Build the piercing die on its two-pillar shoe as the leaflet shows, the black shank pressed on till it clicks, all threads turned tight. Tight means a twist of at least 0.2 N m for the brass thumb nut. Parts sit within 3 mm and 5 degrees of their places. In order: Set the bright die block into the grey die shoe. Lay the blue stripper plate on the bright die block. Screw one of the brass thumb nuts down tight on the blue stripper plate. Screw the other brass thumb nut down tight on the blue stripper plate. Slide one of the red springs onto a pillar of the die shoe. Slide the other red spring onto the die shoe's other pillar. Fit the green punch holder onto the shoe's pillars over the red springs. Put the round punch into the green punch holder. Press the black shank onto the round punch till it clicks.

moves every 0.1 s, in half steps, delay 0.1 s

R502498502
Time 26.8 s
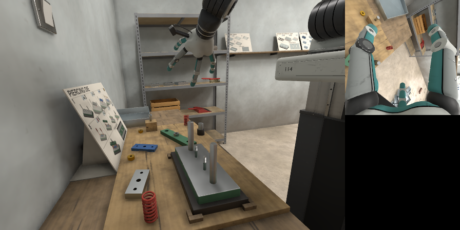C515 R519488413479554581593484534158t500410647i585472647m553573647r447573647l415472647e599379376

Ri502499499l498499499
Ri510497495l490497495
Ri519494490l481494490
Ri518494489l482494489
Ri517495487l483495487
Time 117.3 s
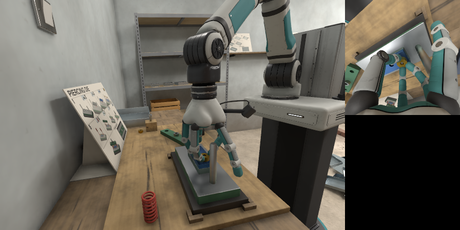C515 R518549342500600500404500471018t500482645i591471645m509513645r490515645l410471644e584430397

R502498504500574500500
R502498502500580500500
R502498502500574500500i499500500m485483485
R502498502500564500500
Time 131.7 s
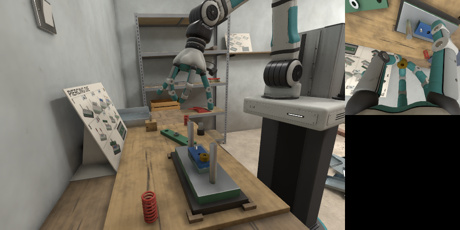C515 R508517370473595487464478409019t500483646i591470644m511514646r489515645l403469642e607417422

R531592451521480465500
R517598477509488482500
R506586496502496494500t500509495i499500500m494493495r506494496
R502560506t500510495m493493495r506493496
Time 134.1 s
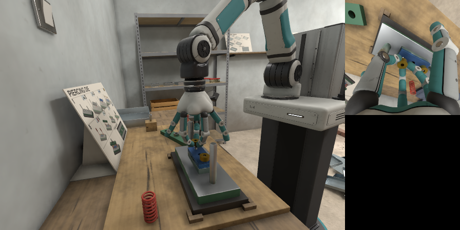C515 R515547359500600500476500403020t500483646i589471645m511514646r489515646l402468641e586426406

R502514502
R500510502r507493496
R500502504
Rt500510495m492491494r507492495
Rt500512494m491490493r508491494
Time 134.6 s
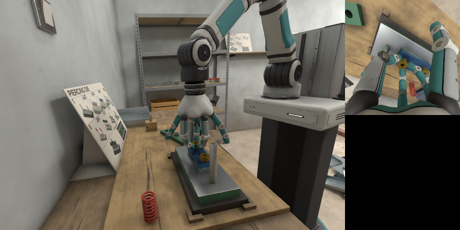C515 R516549359500600500476500403019t500483646i589471645m511514646r489515646l402468641e585427405

Rt500513493m490489492r509490493
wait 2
R500502504500544500500t500511494m491491494r508491494
R500502504500588500500t500509495m492492494r507492495
R500502504500604500500r506492495
R500502504500606500500t500508496m492493495r505493496
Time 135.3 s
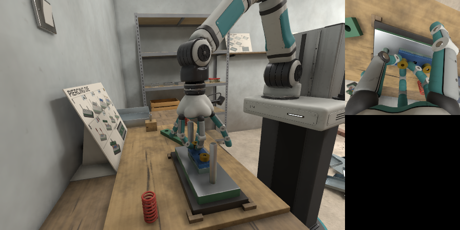C515 R516549359500600500447500415019t500484646i589471645m511514646r490516646l402468641e585427405

R500502504500608500500
R500502504502606500500
R500500504502574500500t500504498m496497498r502497498
R500500504500530500500t500500499m500501500r500501500l501500500
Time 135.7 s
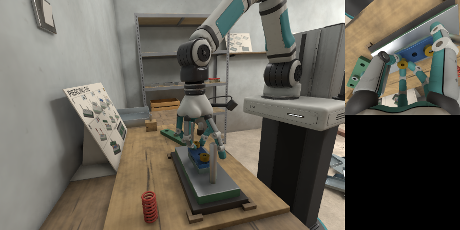C515 R515549359500600500402500478020t500483646i589471645m512514646r490515646l402468641e585427405

R500500504500476500500t500499500
R500500504500428500500m500501500r499501500l499500500
R502500504498402500500m500501500r499501500
R502498504498396500500t500499500m501501500r499502500
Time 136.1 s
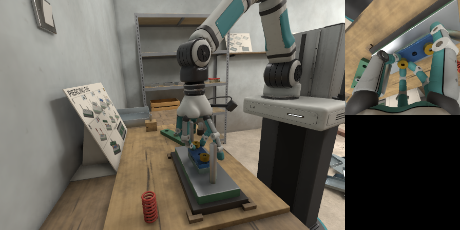C515 R515549359500600500406501466023t500481646i589471645m512516646r489517646l406469644e585427405

R500498502500396500500t500498499m502501499r499502500
R500498502500396500500r499501500
R502498502500416500500t500502501i523492484m500501500r500498501l485495488
R502498502500456500500m500502501r501497501
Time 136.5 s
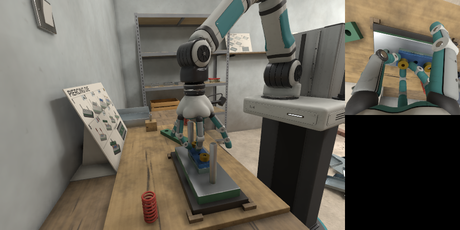C515 R515549359500600500458500409027t500480646i589471645m514517646r488519646l402469641e585427405

Ri518494487r502496501
Rt500501498i506498495m499499499r501498498
R500498502500520500500t500505496i497501503m497496498r503496497l501500501
R500498502500562500500t500506496i494502505m496495497r503496496l506502505
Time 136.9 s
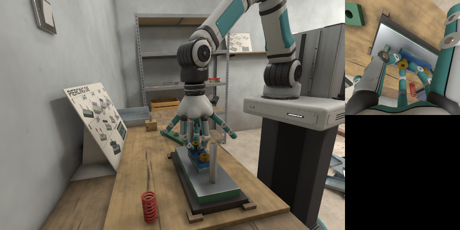C515 R515549359500600500476501403025t500481647i612463630m514519646r488517647l388464630e585427405

R502498502500594502500t500507497i494502505m496495498r503495497l508502506
R502498502500604502500t500507497i494502505m497495498r503494497l506502505
R502498502500604500500t500508496i494502505m495495497r503493497l506502505
R500498502500604500500t500509495i494502504m495494496r504492496l506502504
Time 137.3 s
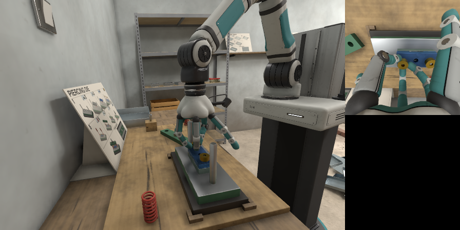C515 R515549359500600501425500434021t500483645i605466635m512516645r489516645l395466636e585427405

R500498502500594500500t500506496i497501502m496495497r503495497l504501503
R500496504498556500500t500502499i502499499m499499499r501499499l498499498
R500496504498510500500t500499500i505499497m500501500r500501500l495498496
R500496502500456500500i503499498m500501500r499501500l496499497
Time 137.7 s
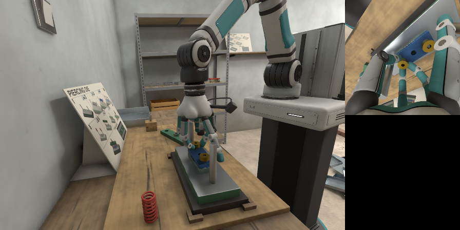C515 R515549359501600500400501491021t500483645i602467638m512515645r489516645l399467639e585427405

R500496502500414500500t500499500m500501500r499501500
R502498502500396500500i502499498m501501500r499501500
R502498504500394500500t500500499r499501500
R502498502498396500500r500501500
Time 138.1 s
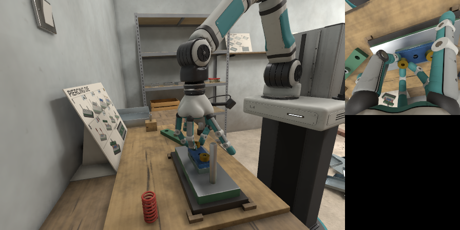C515 R515549359500600500419501442025t500481646i604466637m513517645r488517645l395466636e585427405

R500498502498400500500t500499501i509497492m501502501r499501501l492497493
R500498502500432500500t500501501m498499501r501498501
R500498502500472500500
R502498502500494500500m498497500r502497500
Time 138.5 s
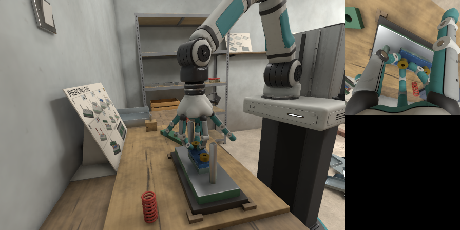C515 R515549359500600500473500404027t500480646i608464633m513518646r487518646l389464631e585427405

R502498504500502500500m500499499r501499499
R502498504500536500500t500506497i500501500m497496497r503495497l502501502
R500498502500578500500t500511494i497501503m495493495r506492494l505502505
R500498502500600500500t500511494i494502505m494492495r506490494l506502506
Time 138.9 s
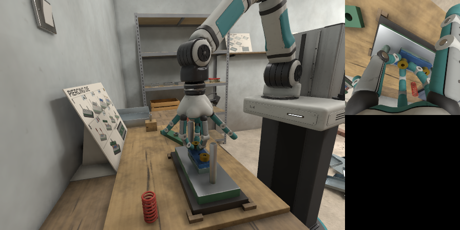C515 R516549359500600500466500406023t500482646i610464632m512517646r489517646l388463630e585427405

R500498502500604500500i494502505l506502505
R500498502500604502500i494502504r504490495l508502506
R500496504500604502500t500511494i495502504
R500496504500582500500t500506497i499500500m497497498r502495498l499500500
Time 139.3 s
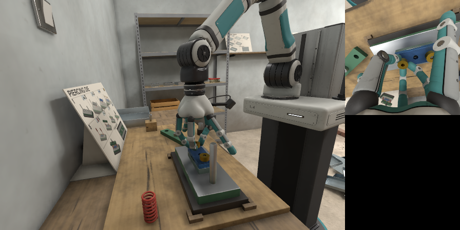C515 R515549359500600500410500456021t500483645i603467638m512515645r490516646l397467638e585427405

R500496504500540500500t500501500i503499498m499500500r500501500l493498495
R500496504500486500500t500499500i503499498m500501500
R500496502498434500500m500501500r499501500l496499497
R500498502498406500500t500499499
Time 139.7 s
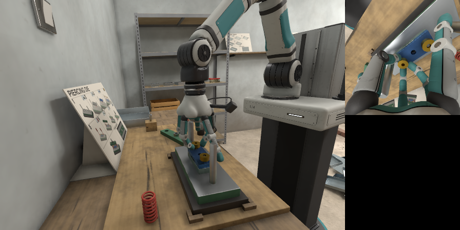C515 R516549359500600500401500485024t500481646i602467638m513517646r490517646l395466636e585427405

R502498502500396500500m501500500r499501500
R502498502500394500500
R502498502500396500500
R500498504500410500500t500500501i509497492m499500501r499498501l493498493
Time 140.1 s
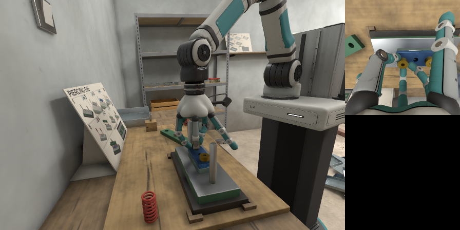C515 R515549359500600500438500422026t500480645i603466637m513517646r489518646l394466636e585427405

R500498502500448500500t500502501m498498501r500496501
Rm497497500
R502498502500498500500t500503498m498497498r502497498l496498496
Rt500507496i501500499m496495496r505494496l499499499
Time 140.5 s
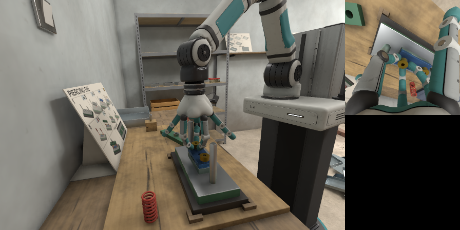C515 R515549359500600500476500403023t500481646i609465633m512516647r488516647l392465633e585427405

Rt500511494i497501503m494492495r507492494l502500502
Ri494502505r507491494l505502504
Ri494502505l506502504
Ri495502504m494492495l505502504
R502498504500512500500i496501503l506502504
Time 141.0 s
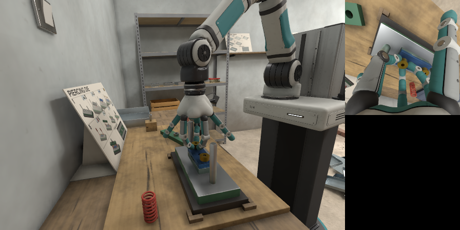C515 R515549359500600501476501403020t500483645i604466637m511515646r489515646l397466637e585427405

R502498504500552500500l506502504
R500496502500588500500l503501502
R500496502500604500500l503501502
R502498504500606500500
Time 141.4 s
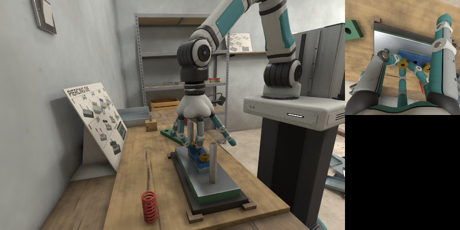C515 R515549359500600500443501418020t500483645i601467640m512515646r489515646l402468641e585427405

R502498504500604502500
R500496502500600502500t500507496m494495496r505493496
R500496502500566500500t500503499m497498499r502497499l499500500
R500498502500520500500t500499500m500501500r499500500
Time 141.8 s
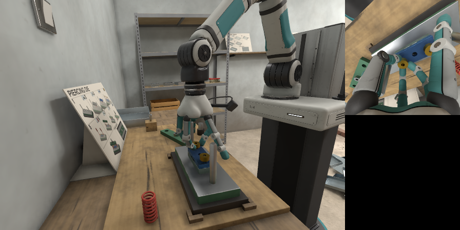C515 R516549359500600500402500481020t500483645i600467640m512515646r490515646l404469642e585427405

R500498504500464500500r499500500
R502498504498420500500m500501500r499501500
R502498502498398500500t500500499m501501500
R500498502500394500500t500498499r500502499
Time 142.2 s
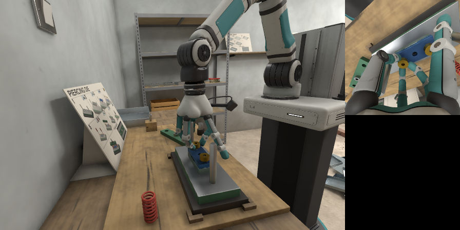C515 R515549359500600500407500463023t500481646i600467640m513516646r488516646l403469642e585427405

R500498502500396500500m501500499r500502499
R502498502500396500500t500497501i503499498m500501500r500501500l496499497
R502498502500422500500t500501502i512496489m497498501r501497501l484495487
R500498502500466500500
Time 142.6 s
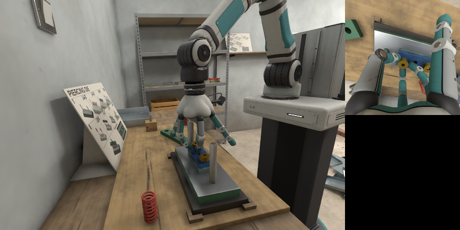C515 R515549359500600500461500408027t500479645i601467639m514517646r488518646l403469642e585427405

R500498502500492500500t500501501m499499500r500499500
Rt500501498i506498495m499498498r501498498l497499497
R502498504500528500500t500506496i502500498m496495496r504495496l504501503
R502498504500570500500t500510493i498501502m494492494r506491494l506502505
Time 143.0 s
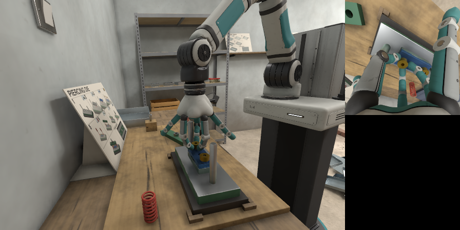C515 R515549359500600500476500403024t500480646i608465633m512516647r488516647l388464630e585427405

R500498504500598500500t500509495i495502504l506502505
R500498504500606500500i495501504m494493496r505490495l506502505
R500496504500606500500i495501503l506502505
R502496504500604500500i495501503m493494496l506502504
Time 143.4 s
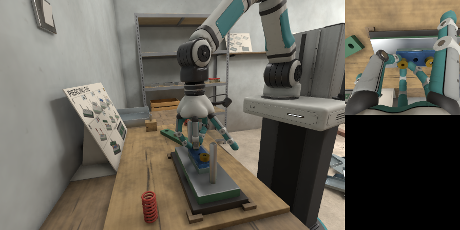C515 R515549359500600500423501436021t500483644i604466637m512514645r490516646l395466636e585427405

R502496504500588500500t500505498i499501501m495496497r502494497l503501502
R502498504500550500500t500501499i503499498m499499499r500499499l498499498
R502498504500500500500t500500499m500501500r500501500l495498497
R500498502500444500500t500499500m500501500r499501500l496499497
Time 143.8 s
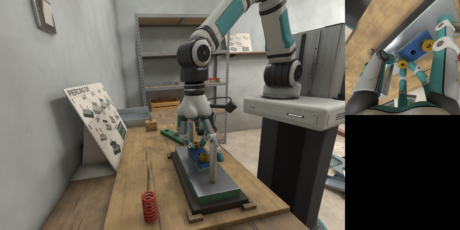C515 R515549359501600500400501492022t500482645i602467638m513514646r490517646l399468639e585427405

R500498502500408500500i501500499
R500498502498396500500
R502498502498396500500m500499499
R502498502500396500500
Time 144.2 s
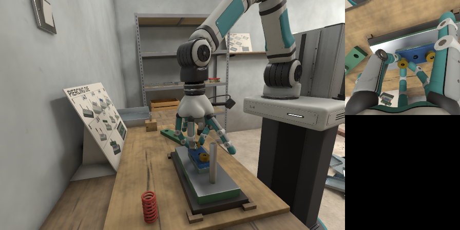C515 R515549359500600500421500439024t500481645i603466637m513516646r489518646l396467636e585427405

R502498502500402500500t500498502i509497492m499500501r498500501l492497493
R500498502500438500500t500497502m500502501
Rt500502499i506498495m498498499r501496499l495498496
Rt500509496i497501503m495493496r505492496l503501503
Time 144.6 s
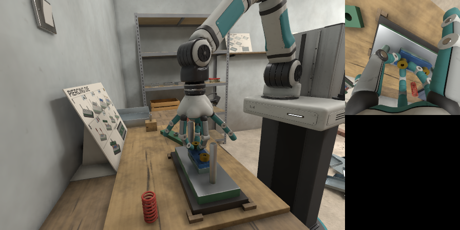C515 R515549359500600500475500403026t500479646i609465632m512517646r487518647l390465632e585427405

R502498504500508500500t500500501i502499499m499499500r501499500l499499499
R502498504500544500500t500498501
R502498504500584500500t500503498i500500499m497497498r502497498l500500499
R500498502500602500500t500509495i495502505m494493495r505492495l506502505
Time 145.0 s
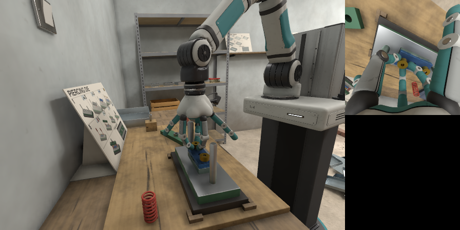C515 R516549359500600500463501407024t500480646i611464631m512516646r489517646l389464631e585427405

R500498504500604500500t500510494i494502505m493492494r506490494
R500498504500604502500i494502505m494493496l506502505
R500496504500604502500t500508496i494502505r503491496l505502504
R500496504500574500500t500503498i502499498m497497498r501496498l501500500
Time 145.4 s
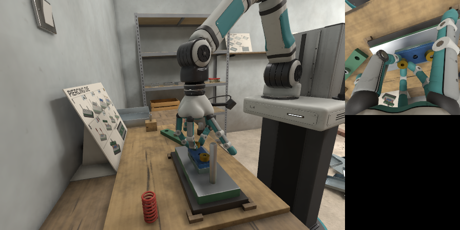C515 R515549359500600500408500460020t500483644i604466637m512514645r491517645l394466635e585427405

Rt500499500i507498495m500501500r499500500l497499497
R502496504500474500500i507498494
R502498504500426500500m500501500r499501500l497499498
R500498502498402500500t500499500r499501500
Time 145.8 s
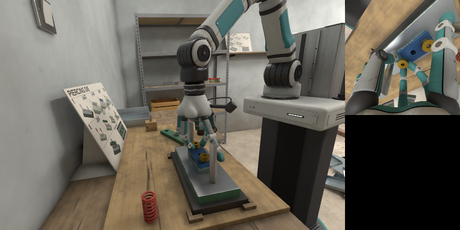C515 R515549359500600500401500483023t500481645i604466637m513516646r490518646l394466634e585427405

R500498502498396500500t500499500
R502498502500396500500m500499499
R502498502500396500500t500501500
R500498502500414500500t500500502i508497493m500501501r499497501l494498495
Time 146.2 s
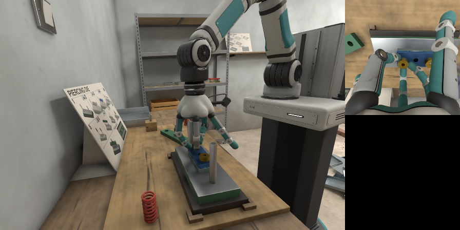C515 R515549359500600500440500420025t500480645i605466636m513516646r489519646l393465634e585427405

R500498502500456500500t500501502m501502501r500496501
R502498502500488500500t500499501m499500500r499498500l496499497
Rt500506497i501500499m496494497r503494497l502501502
Rt500510494i496501503m493491495r506492494l506502505
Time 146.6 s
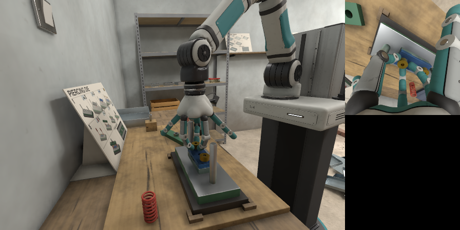C515 R515549359500600500476500403025t500480647i612464630m513518646r488516647l387463629e585427405

Rt500508496i493502506m495493497r505493496l506502505
Rt500506497i494502505m496495498l506502505
R500496504500520500500i494502505l506502505
R500498504500562500500i494502505l506502505
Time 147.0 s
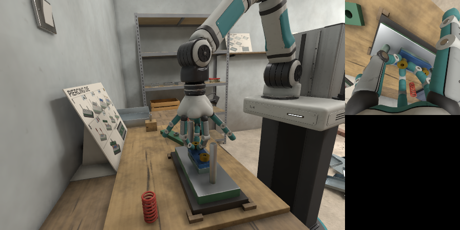C515 R516549359500600500476500403020t500483645i606465635m511515646r489515646l393466635e585427405

R500498502500594500500i494502504l506502504
R500498502500604500500t500507496m494494496r505493496l506502504
R502498504500604500500t500509495m493493495r506491495l505501503
R502498504500604502500t500510495i496501502l505501503
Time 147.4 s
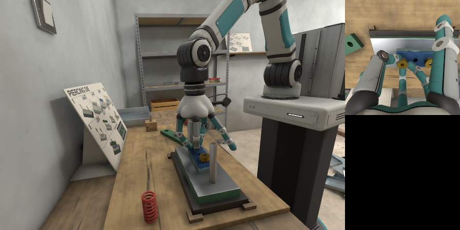C515 R515549359501600500425501434020t500482645i599468640m511514646r489515646l401468640e585427405

R500498504500594500500t500507497i497501502m495495497r504494497l503501501
R502496504500556500500t500502499i500500501m498499499r501498499l499500499
R502498504500510500500t500499500i502499499m500501500r500501500l496499498
R502498502500454500500r499501500
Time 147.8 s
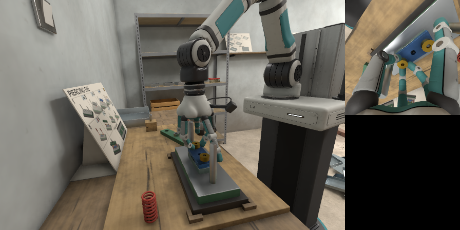C515 R515549359500600500400500491021t500482646i596468642m512515646r490515646l405469642e585427405

R500498502500414500500t500499500i501500499m500501500
R500498502500398500500t500499500r499501500
R500498502500394500500t500498500m501501500
R502498502500394500500m501501499r500501499
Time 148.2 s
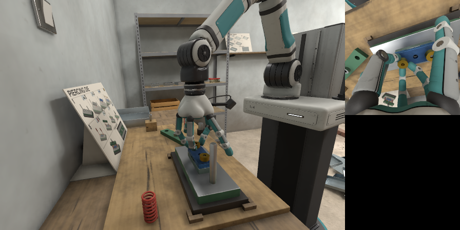C515 R515549359500600500418500442025t500480646i598468641m512517646r488517647l401468640e585427405

R502498502500398500500t500499501i513496490m500499500r501499500l488496490
R500498502500432500500t500501501i515495488r500499500l486495489
R500498502500474500500t500502499i510496491m498498499r502497499l490497491
R502498504500494500500t500507496i499500500m495495497r505494496l500501500
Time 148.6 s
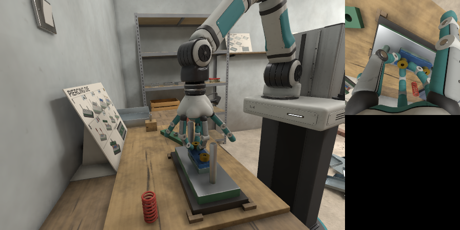C515 R515549359500600501474501404026t500479646i608465634m513517646r488517647l393465634e585427405

R502498504498502500500t500509496i494502505m495493497r506492496l506502505
R502498502498536500500t500507497i494502505m496494497l506502505
R500498502500578500500i494502505l506502505
R500498502500600500500t500507497i494502504m495495497r505492496l506502504
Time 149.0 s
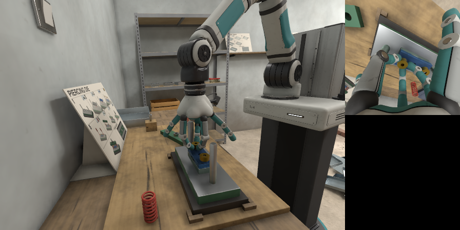C515 R515549359500600500466500406021t500482645i606465635m511515646r489516646l394466635e585427405

R502498504500604500500t500508496i494502504m494494496r505491495l506502504
R502498504500606500500t500510494i494502504m493494495r505490494l507502504
R502498502500606500500t500509495i494502504l507502504
R502498502500580500500t500505498i498501501m496497498r503495498l502500501
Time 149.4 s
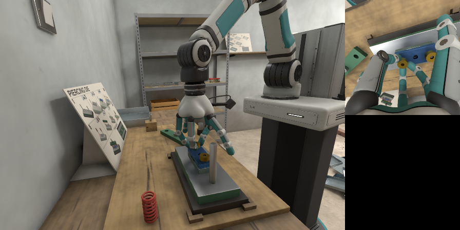C515 R515549359500600500410500457020t500483645i599468640m512514645r490516646l401468640e585427405

R502498504500538500500t500500501i503499498m500500501r500500501l496499498
R500498504500486500500t500499500m501500500r500501500
R500498504500436500500m500501500
R500498502500406500500t500499499m500501499r499500499
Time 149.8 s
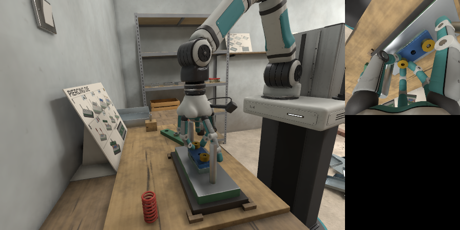C515 R515549359500600500401500485023t500481646i599468640m513515646r489517647l401468640e585427405

R502498502498396500500t500499500r499501500
R502498502500394500500t500498500m501500499
R500498502500394500500t500499500
R500498502500408500500t500501501i513496490m499500501r501498500l487495490
